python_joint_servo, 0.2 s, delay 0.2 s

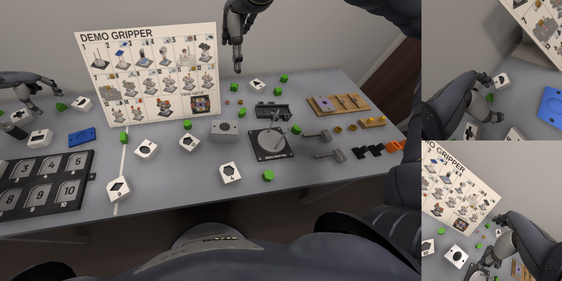R joints 108 40 -77 115 -103 97 -107, 495 -119 286, 0 0 -100, 100 0 0, 96, tips 15 -12 123, 21 106 124, 4 106 125, -13 107 122, -28 104 102. L joints 61 61 -45 69 83 -67 -22, 624 471 95, 0 0 -100, -93 36 0, 72, tips 15 -3 125, 23 -90 125, 6 -90 125, -10 -40 66, -21 -39 60. Torso joints 625. Base. Camera 119 -11 503, 54 -8 -84, -15 -99 0
right.servo_j([1.879, 0.701, -1.342, 2.013, -1.801, 1.686, -1.872])
right.gripper.move(0.096)
right.move_thumb(0.015, -0.012, 0.123)
right.move_index(0.021, 0.106, 0.124)
right.move_middle(0.004, 0.106, 0.125)
right.move_ring(-0.013, 0.107, 0.122)
right.move_little(-0.028, 0.104, 0.102)
left.servo_j([1.060, 1.062, -0.786, 1.200, 1.455, -1.178, -0.383])
left.gripper.move(0.072)
left.move_thumb(0.015, -0.003, 0.125)
left.move_index(0.023, -0.090, 0.125)
left.move_middle(0.006, -0.090, 0.125)
left.move_ring(-0.010, -0.040, 0.066)
left.move_little(-0.021, -0.039, 0.060)
torso.move(0.625)
base.move(0.000, 0.000, 0.000)

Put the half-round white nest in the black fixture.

right.servo_j([1.880, 0.700, -1.340, 2.016, -1.799, 1.688, -1.869])
left.servo_j([1.135, 0.805, -0.817, 0.900, 1.408, -1.149, -0.586])
left.move_thumb(0.015, -0.004, 0.125)
